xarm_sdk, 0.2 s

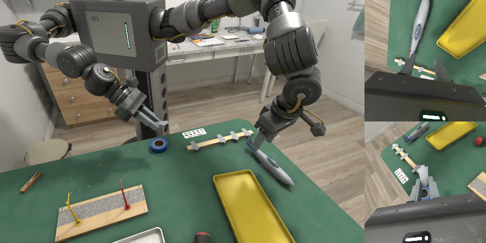R 423 321 125, -8 76 -65, 99 12 2, 17. L 387 647 111, -14 -18 -97, 79 -62 0, 48. Camera 886 571 512, -76 -27 -59, -33 95 0
right.set_servo_cartesian([422.5, 320.7, 124.7, 178.7, -49.7, 98.1])
right.set_gripper_position(135)
left.set_servo_cartesian([386.8, 646.7, 111.3, -180.0, 13.2, 51.8])
left.set_gripper_position(367)

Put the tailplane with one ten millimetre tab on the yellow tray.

right.set_servo_cartesian([422.5, 320.7, 124.6, 178.6, -49.7, 98.1])
right.set_gripper_position(100)
left.set_servo_cartesian([392.1, 593.5, 125.0, -179.5, 11.7, 59.9])
left.set_gripper_position(336)
